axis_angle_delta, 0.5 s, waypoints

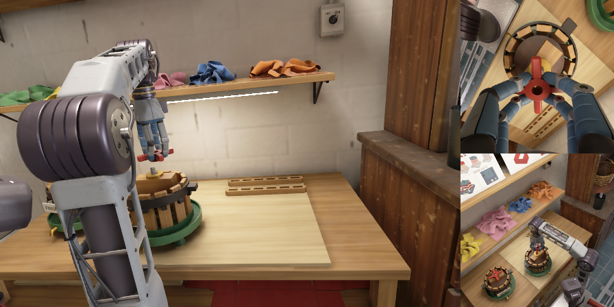R 616 64 255, 0 0 -100, 79 61 0, 15, tips 19 -15 145, 18 16 145, -18 15 145, -18 -15 145. Base. Camera -54 -240 458, 94 14 -31, 11 -99 -11

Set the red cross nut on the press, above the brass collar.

position: -0.4 1.6 -0.8; rotation: -0.22 0.47 0.86 0.8; gripper: 0.1; thumb: -0.1 2.2 -1.2; index: 0.0 -3.3 -1.9; middle: 0.0 -3.3 -1.9; ring: 0.0 3.5 -2.0
base: 0.0 0.0 0.0
